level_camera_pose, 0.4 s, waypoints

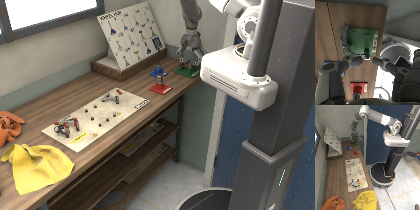R 196 696 1518, 4 100 1, 81 -3 -58, 25, tips 0 -25 158, 30 124 157, 0 23 160, -30 124 157. Base. Camera 768, 1 54 84, 100 -2 0
R549674630504600501581497442025t500500500i500500500m500500500r500500500 B500500500

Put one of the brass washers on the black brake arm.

R536664614505600501583497444017t500502500i500501500m500497500r500501499
